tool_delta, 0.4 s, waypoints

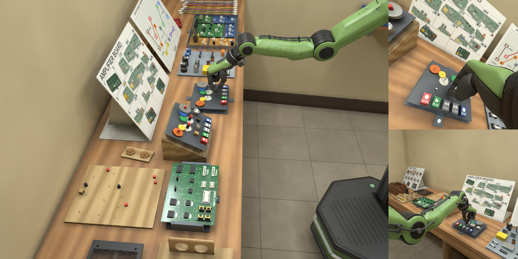R 69 840 1253, -1 100 -5, -97 0 25, 0, tips 15 41 123, 17 53 124, 7 45 63, -10 42 56. Base. Camera 894, -1 64 77, 100 2 0

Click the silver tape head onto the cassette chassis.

R500500504t501508497i502493497m500500500r500500500 B500500500
